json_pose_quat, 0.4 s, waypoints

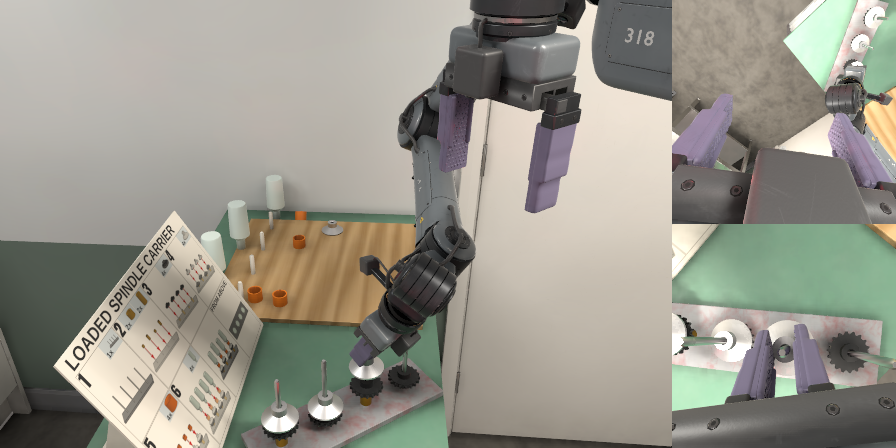R 346 -258 125, 11 -49 -86, -97 -23 1, 21. L 392 -3 538, 0 0 -100, 0 -100 0, 94. Base. Camera 757 310 738, -47 -74 -47, -84 54 -1
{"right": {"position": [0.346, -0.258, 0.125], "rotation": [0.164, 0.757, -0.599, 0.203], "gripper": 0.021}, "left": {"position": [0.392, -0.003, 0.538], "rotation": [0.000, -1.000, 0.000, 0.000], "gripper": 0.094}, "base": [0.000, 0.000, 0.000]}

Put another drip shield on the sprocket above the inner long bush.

{"right": {"position": [0.346, -0.258, 0.099], "rotation": [0.163, 0.760, -0.596, 0.203], "gripper": 0.039}}
